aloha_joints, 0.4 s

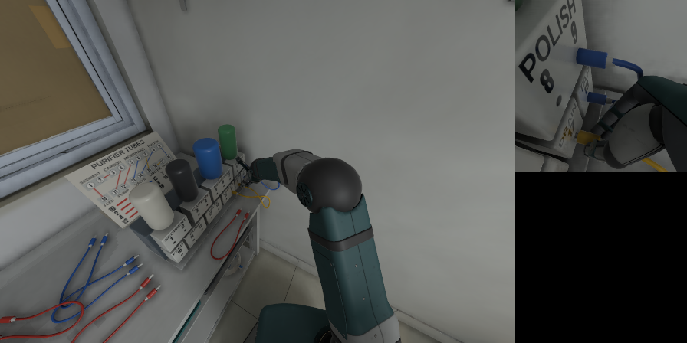R joints -33 32 97 18 71, 578 375 795, -8 62 -78, 87 -34 -36, 6, tips 13 35 124, 16 58 126, 3 55 126. Torso joints 437. Base. Camera 22 188 1397, 73 15 -66, 20 -98 0
[-0.571, 0.564, 1.698, 0.307, 1.232, 0.07, 0.013, 0.035, 0.124, 0.016, 0.058, 0.126, 0.003, 0.055, 0.126, 0.437, 0.000, 0.000, 0.000]

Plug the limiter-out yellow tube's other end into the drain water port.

[-0.582, 0.578, 1.674, 0.315, 1.230, 0.00, 0.018, 0.063, 0.113, 0.020, 0.038, 0.118, 0.004, 0.046, 0.121, 0.437, 0.000, 0.000, 0.001]
